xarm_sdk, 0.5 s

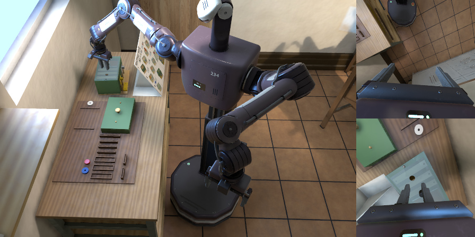R 10 -758 1044, -1 -1 -100, 13 -99 1, 30. L 545 286 1403, 0 0 -100, 0 100 0, 110. Base. Camera 966 382 2266, -53 -34 -77, -53 85 -1
right.set_servo_cartesian([9.8, -757.5, 1044.2, 179.7, 0.5, 7.4])
right.set_gripper_position(232)
left.set_servo_cartesian([544.9, 286.3, 1403.5, 179.9, -0.1, -180.0])
left.set_gripper_position(850)
base.move(0.0, 0.0, 0.0)

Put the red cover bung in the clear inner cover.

right.set_servo_cartesian([87.7, -715.3, 1026.5, 179.9, 0.3, -13.4])
right.set_gripper_position(267)
left.set_servo_cartesian([544.7, 285.6, 1403.7, 179.9, -0.2, -180.0])
